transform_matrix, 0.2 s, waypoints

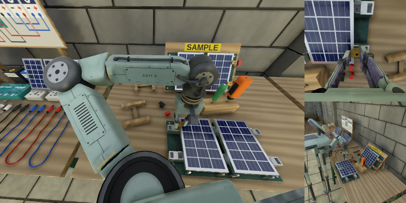R 429 -181 947, -3 1 -100, 24 97 1, 26. Base. Head -11 49. Camera 233 -15 1340, 65 -13 -75, -20 -98 0
matrix: -0.970 0.242 -0.026 0.429 0.242 0.970 0.014 -0.181 0.029 0.007 -1.000 0.947; gripper: 0.026
base: 0.000 0.000 0.000
head: -0.199 0.849

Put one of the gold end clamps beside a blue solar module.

matrix: -0.970 0.242 -0.026 0.429 0.242 0.970 0.014 -0.181 0.029 0.007 -1.000 0.937; gripper: 0.016
